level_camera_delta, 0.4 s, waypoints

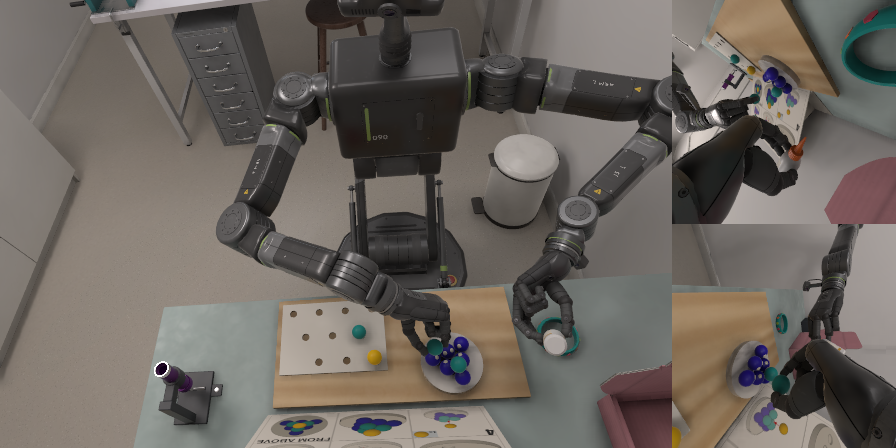R 79 818 276, 21 79 -57, 94 0 35, 14, tips 15 26 124, 15 66 126, 6 45 63, -10 42 56, -22 42 51. L 269 767 270, 1 -10 -100, 91 -41 5, 27, tips 15 -24 124, 23 -66 126, 7 -66 125, -10 -42 59, -21 -41 54. Base. Camera 930, -10 82 56, 99 13 0

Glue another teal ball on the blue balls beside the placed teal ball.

R517516499499499500486t501512497i502488496m500499500r500500500l500500500 L499500500500500500485t501494499i499505499m500501501r500500500l500501500
